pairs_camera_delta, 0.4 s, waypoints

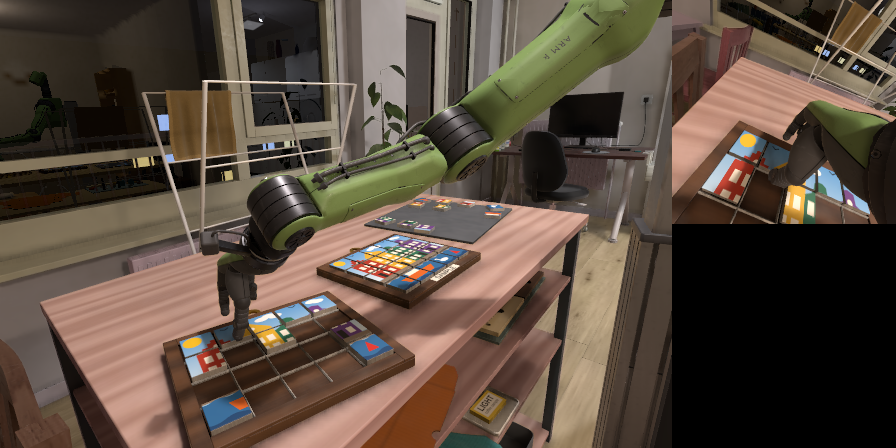R -156 141 561, -16 95 26, -50 -30 81, 34, tips 15 13 124, 15 81 125, 7 43 74, -10 40 66. Base. Camera 335, -5 -96 -29

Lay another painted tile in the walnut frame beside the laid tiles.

position x=-13 y=-24 z=+18 rotation rx=+4.7 ry=+0.1 rz=-6.3 grip=-1 thumb thumb_x=+0 thumb_y=+0 thumb_z=+0 index index_x=+0 index_y=+0 index_z=+0 middle middle_x=+0 middle_y=+0 middle_z=+0 ring ring_x=+0 ring_y=+0 ring_z=+0 | base forward=+0 left=+0 turn_left=+0.0
